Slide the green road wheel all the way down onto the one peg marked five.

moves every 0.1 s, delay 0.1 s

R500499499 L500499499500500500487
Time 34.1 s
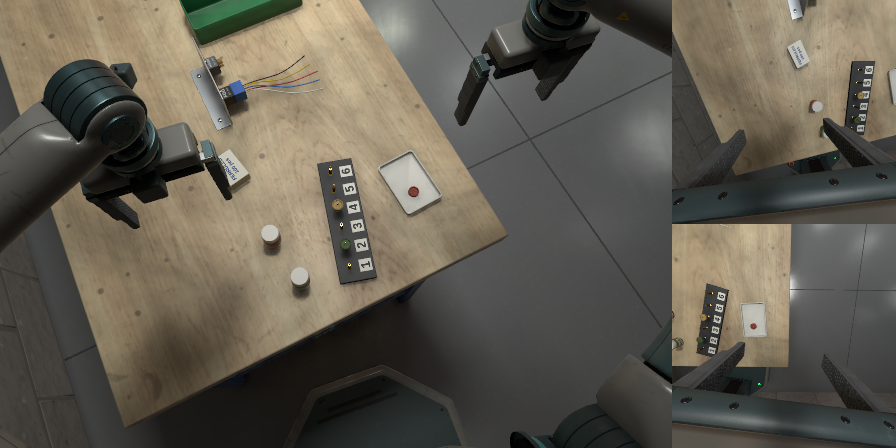C572 R570668355500600500595500532128e641616310 L448672315500600500595500532128e395617249

L504501499
L510503499499501500480
L521508499497502499500
L533513499496503499487
L545518499495503498500
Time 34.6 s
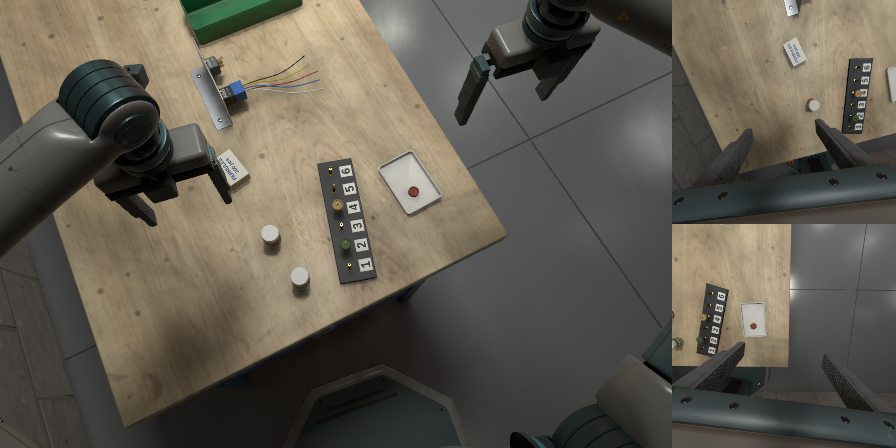C572 R570668355500600500595500532128e641616310 L452674315500600498595500531090e396617251

L554522499495503498487
L560526499495503498500e533506537
R500499498 L561528499495503498487e536507538
L561530499495503498500
L560531499495503498487
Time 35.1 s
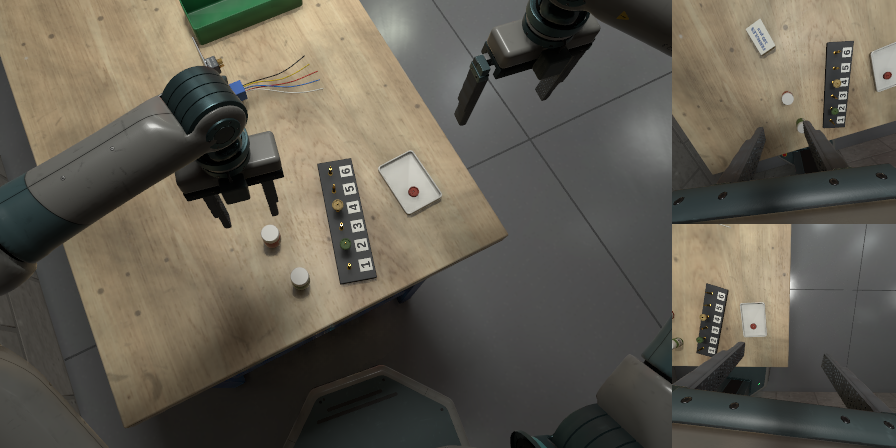C572 R570668355500600500595500532128e641616310 L475684315502600490596501527063e407619264

L559534500495503498500
L557536500495503498488
L555539499495503498500e540523533
L551542499495503498500e539527531
L544544498495503498500e535529527
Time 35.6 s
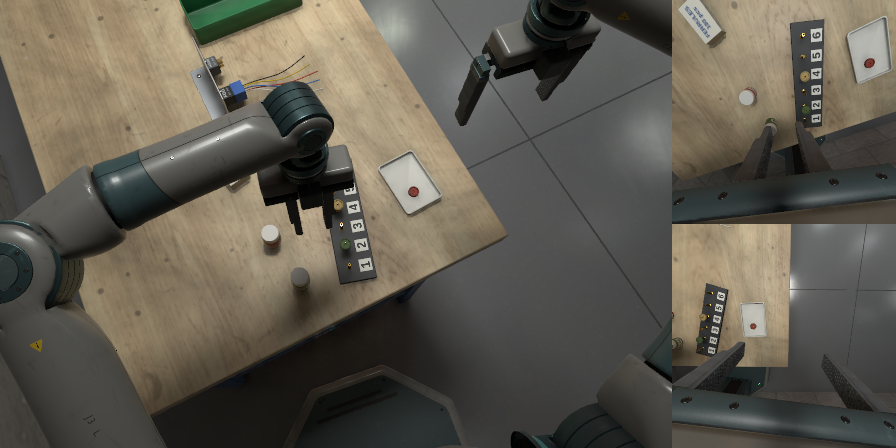C572 R570669355500600500595500532128e641616310 L500700315503598482598501522038e427627281

L535545498495503498500e529532523
L523539498495502498500e520529517
L513531498496502498500
L505520498
L502510498
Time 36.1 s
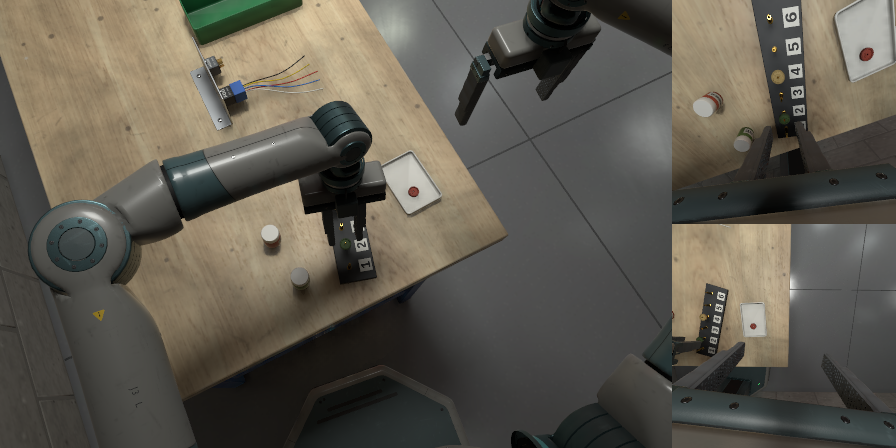C572 R570668355500600500595500532128e641615310 L510714315504597475598500519038e435636287

hold
hold
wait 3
L499498498
hold
L499498498
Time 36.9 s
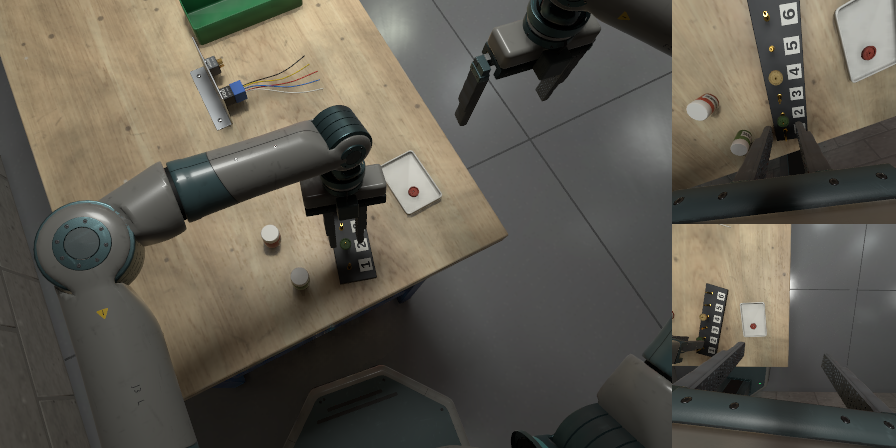C572 R570669355500600500595500532128e641615310 L510716315505597475598500518038e435638288

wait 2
L499503499
L499508499
L499513499500501500500
L499515499
L499514499
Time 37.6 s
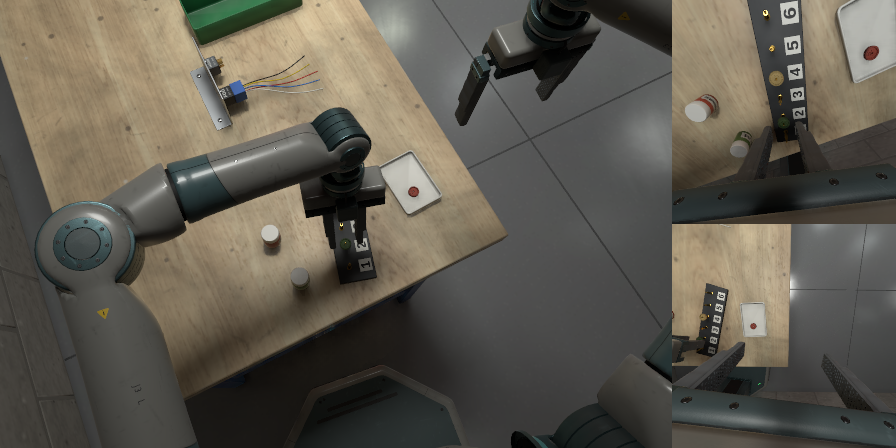C572 R570668355500600500595500532128e641615310 L510718315505597475598500518038e435640288

L499512498
L499509498500500500500
L499506498
L500503499
L500501499
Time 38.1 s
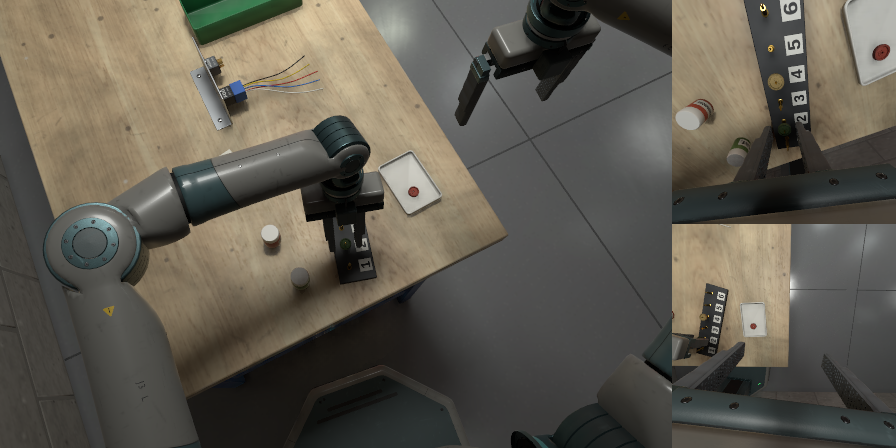C572 R570669355500600500595500532128e641615310 L510723315505597475598500518038e435643289

hold
L499500499500500500462
hold
hold
hold
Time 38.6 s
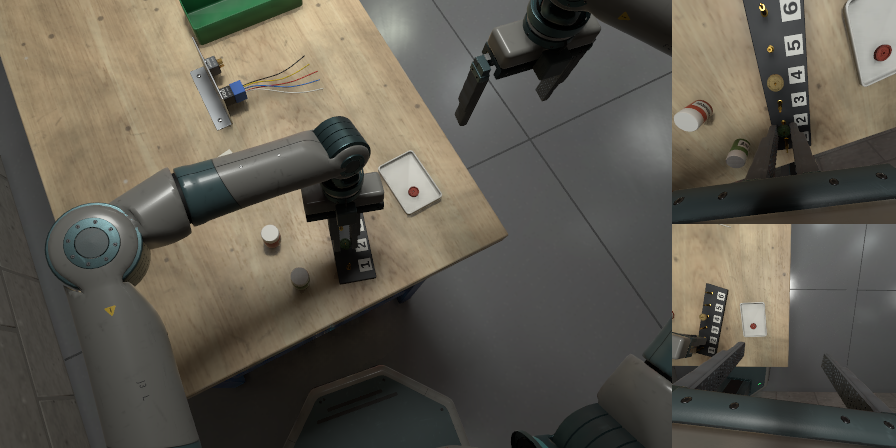C572 R570668355500600500595500532128e641615310 L510724315504597474598500518021e435643289

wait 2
L499497499
L499494499
L499488499
L499484500
L498481505
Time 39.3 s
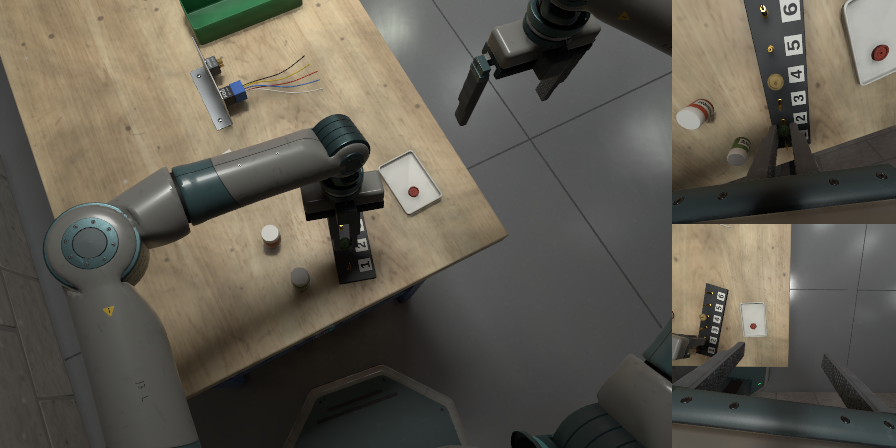C572 R570669355500600500595500532128e641615310 L510722315505597474598500518021e435643289

L497481513
L495483525
L493487536e517499506
L490491547e523504509
L489496552e529507511
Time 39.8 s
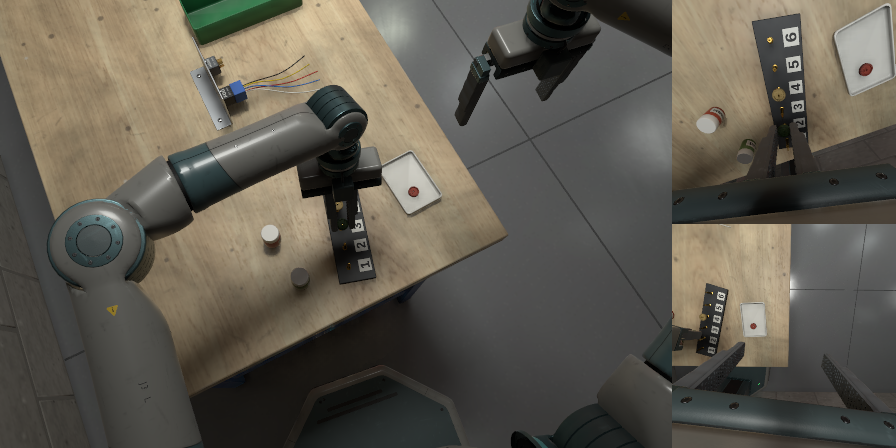C572 R570669355500600500595500532128e641615310 L508715324505596474598500518021e437640289

L489501550e530512512
L491505544e529512510
L493509532
L494511521
L496511511
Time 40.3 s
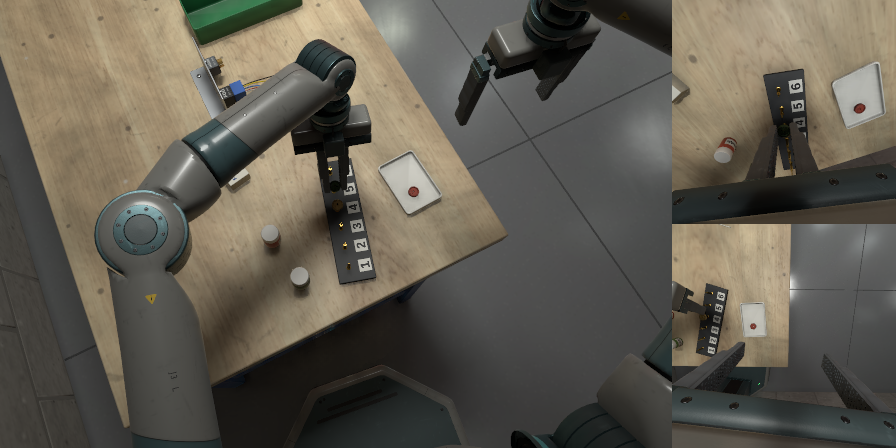C572 R570669355500600500595500532128e641615310 L505716342505596474598500518021e448644293

L498508504
L499504501
hold
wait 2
L500500498
L500502499
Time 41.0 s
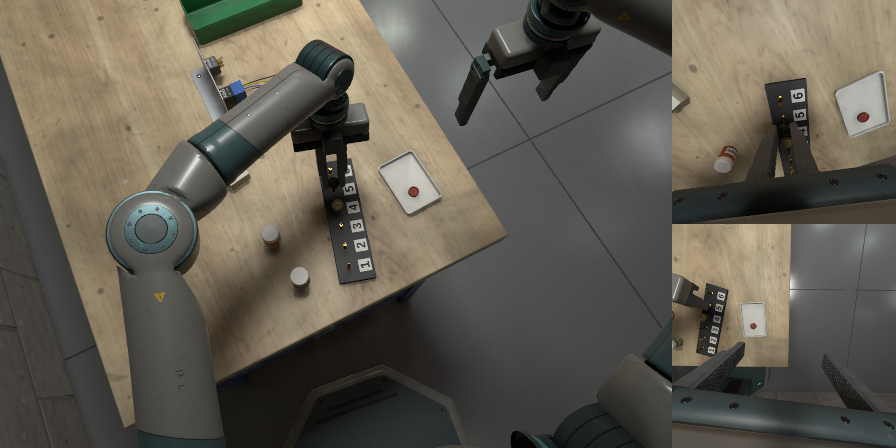C572 R570668355500600500595500532128e641615310 L504719344504597474598500518021e450646294

L500503499
L500504499
L500505498
L499506498
L499506498
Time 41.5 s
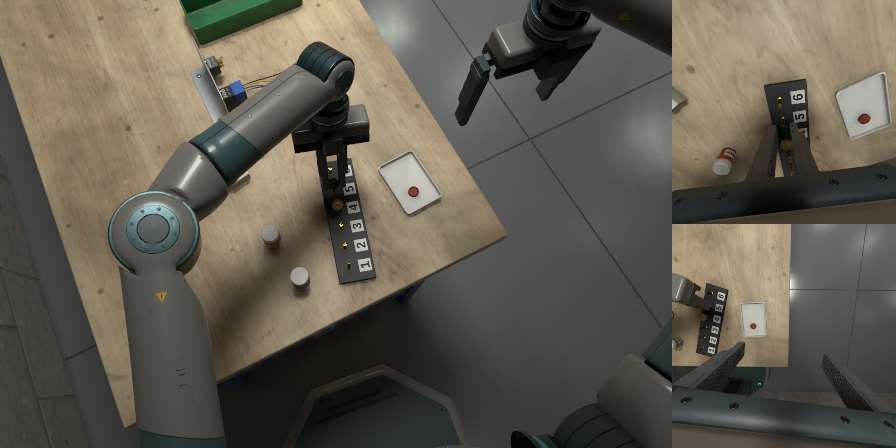C572 R570669355500600500595500532128e641616310 L505721344504597474598500518021e450647294

L499506499
L499506499
L499505499
hold
hold
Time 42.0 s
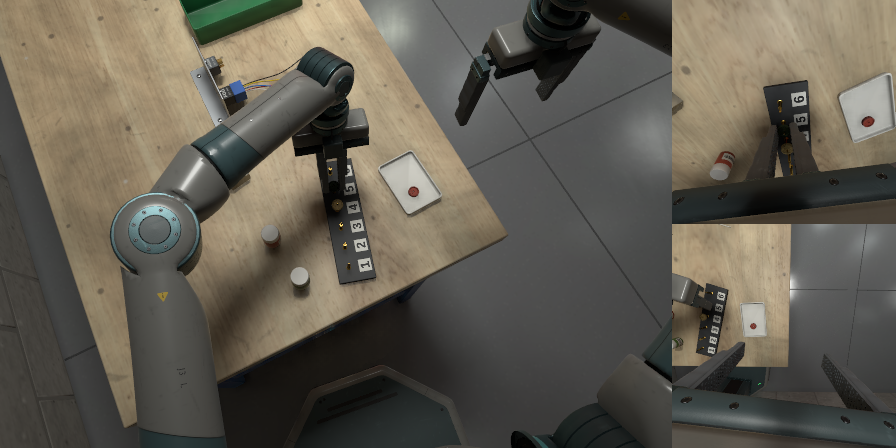C572 R570668355500600500595500532128e641615310 L505724344505597474598500518021e450649294

L500502499
hold
hold
L499499499
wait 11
L499499499500500500519
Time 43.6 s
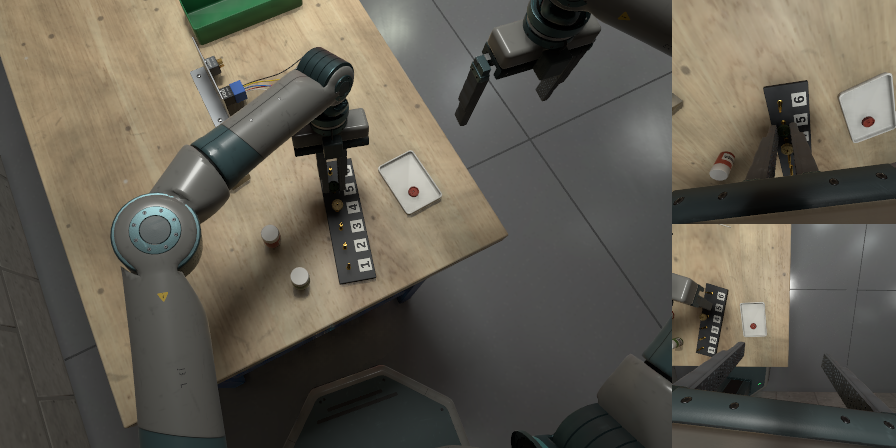C572 R570668355500600500595500532128e641615310 L505724344505597474598500518021e450649294

hold
L500499498
hold
hold
L500495498
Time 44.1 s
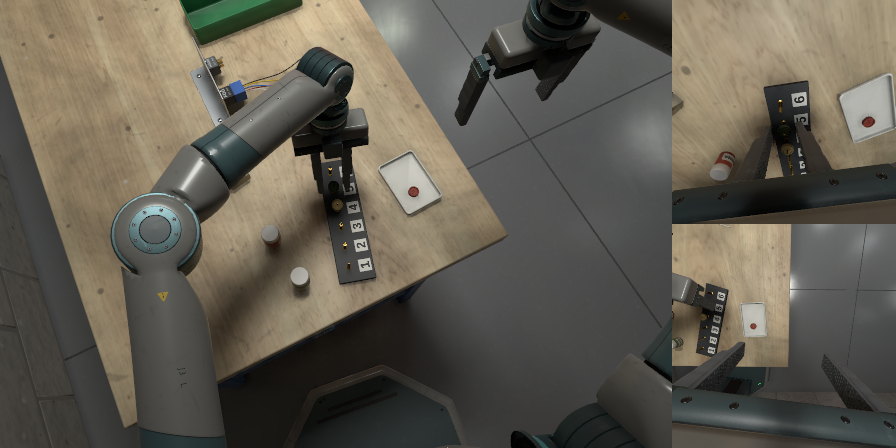C572 R570669355500600500595500532128e641616310 L504724344505596474598500518040e450649294

L500491499
L500482499
L499472498
L499462498
L499455498
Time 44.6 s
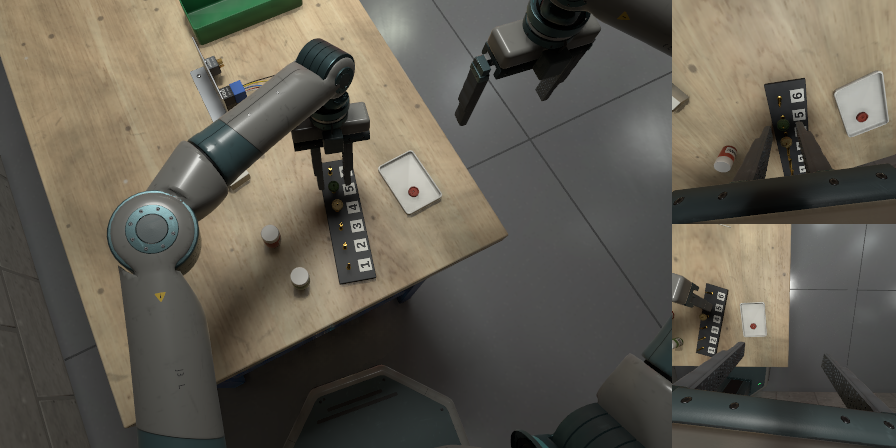C572 R570669355500600500595500532128e641616310 L505718344505596474598500518040e450647294

L499454498e506477497
L500459498e509478498
L500467498
L500477499
L499486498
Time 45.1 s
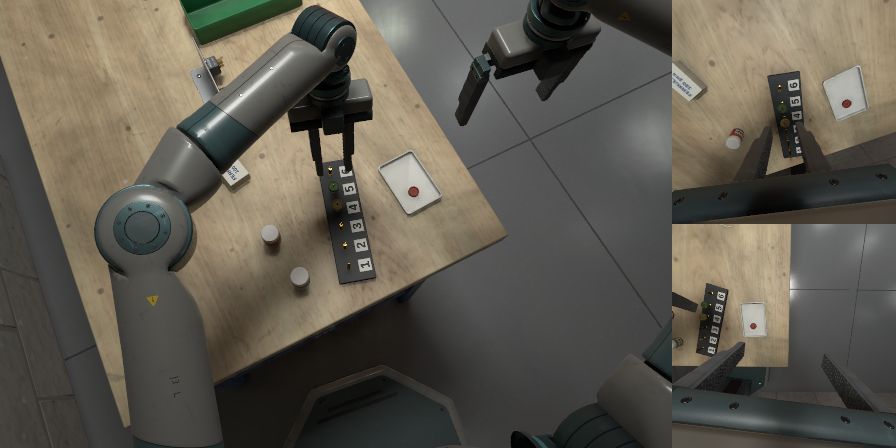C572 R570669355500600500595500532128e641616310 L505702344505597474598500518040e451637292

hold
hold
hold
hold
hold
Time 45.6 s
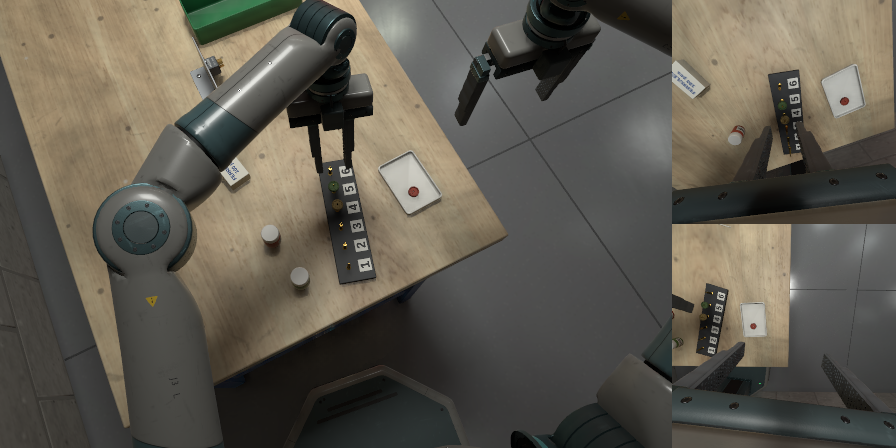C572 R570669355500600500595500532128e641616310 L505699344505596474598500518040e451636292

hold
hold
hold
hold
hold
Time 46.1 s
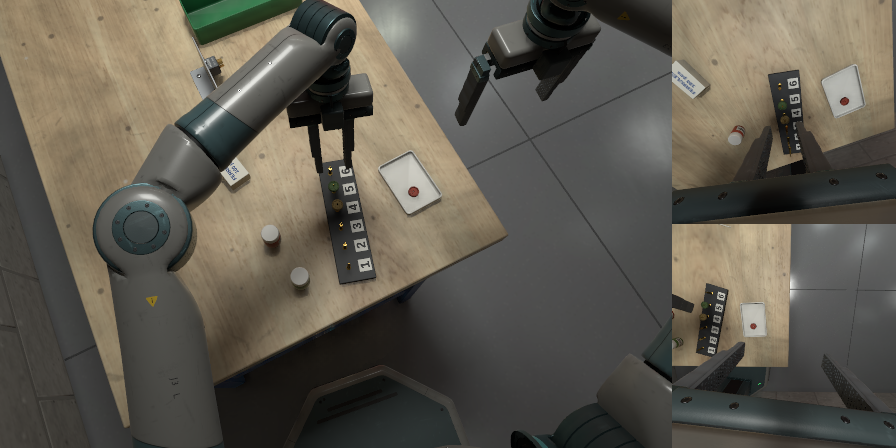C572 R570669355500600500595500532128e641616310 L505699344505596474598500518040e451636292

hold
hold
hold
hold
hold
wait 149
done
